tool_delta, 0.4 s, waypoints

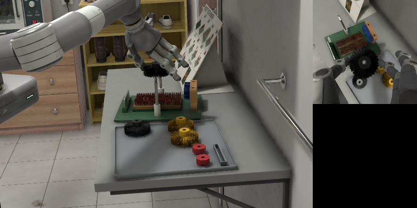R -27 486 1657, 30 86 40, 83 -3 -56, 79, tips 0 -54 176, 30 94 177, 0 48 178, -30 95 176. Camera 690, -2 35 94, 100 5 0

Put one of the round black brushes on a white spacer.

R523469527499500501485t500521497i500500500m500470494r500500500
